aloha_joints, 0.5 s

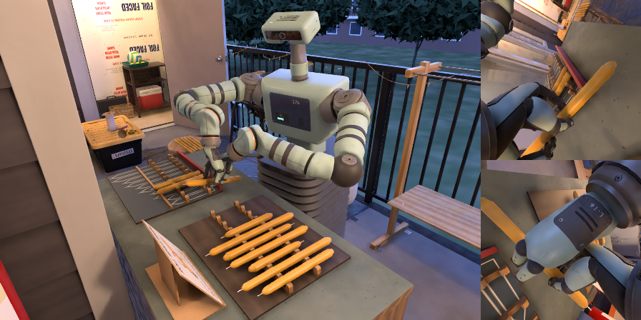R joints 92 37 -69 94 101 -87 7, 531 -11 958, 32 -37 -87, 8 93 -37, 15, tips 13 26 104, 17 53 105, 3 53 105. L joints 69 42 -54 111 85 -68 0, 482 -15 940, 36 -7 -93, 1 100 -7, 16, tips 12 -25 104, 17 -53 105, 4 -53 105. Torso joints 218. Base. Camera 1080 711 1468, -63 -64 -44, -70 71 -4
[1.208, 0.729, -0.937, 1.940, 1.480, -1.185, -0.001, 0.20, 0.012, -0.025, 0.104, 0.017, -0.053, 0.105, 0.004, -0.053, 0.105, 1.605, 0.651, -1.209, 1.636, 1.761, -1.518, 0.122, 0.18, 0.013, 0.026, 0.104, 0.017, 0.053, 0.105, 0.003, 0.053, 0.105, 0.218, 0.000, 0.000, 0.000]

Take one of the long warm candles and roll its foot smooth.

[1.308, 0.730, -1.011, 2.023, 1.571, -1.330, 0.265, 0.35, 0.012, -0.019, 0.104, 0.017, -0.060, 0.105, 0.004, -0.060, 0.106, 1.550, 0.705, -1.175, 1.740, 1.611, -1.429, 0.134, 0.00, 0.015, 0.045, 0.097, 0.017, 0.039, 0.100, 0.004, 0.046, 0.102, 0.218, 0.000, 0.000, 0.000]
